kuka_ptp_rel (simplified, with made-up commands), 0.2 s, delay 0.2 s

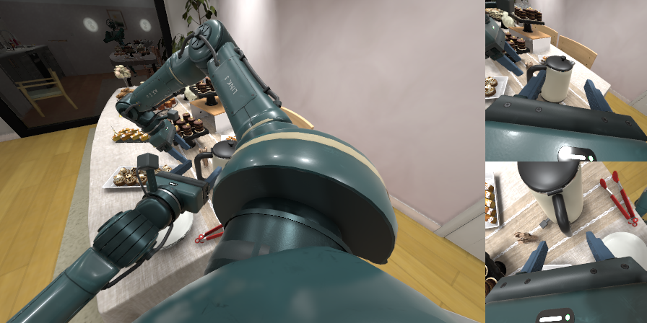R joints -54 139 24 78 -62 90 -18, 430 -452 949, -44 -27 -86, -51 86 -1, 74. L joints 64 -9 -85 102 -154 32 -140, 266 -331 1028, 5 -98 -19, -100 -6 0, 74. Torso joints 363. Camera 60 -80 1302, 28 -72 -63, -93 -36 0

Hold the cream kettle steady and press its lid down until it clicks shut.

END
